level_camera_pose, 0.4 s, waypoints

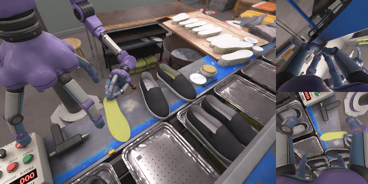R -181 279 214, 0 100 0, 50 0 86, 195, tips 0 -110 179, 109 0 179, 0 109 179, -109 0 179. L -138 546 460, -31 15 -94, 95 0 -32, 0, tips 0 6 179, 18 1 178, 0 -7 180, -12 0 180. Camera 564, 1 74 67, 100 -1 0
R455570303500600500550500586195t500500500i500500500m500500500r500500500 L465636365469515406595500468000t500500500i500500500m500500500r500500500

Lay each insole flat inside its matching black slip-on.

L468636366469515406595500468000t500472479i464499473m500541467r541500467
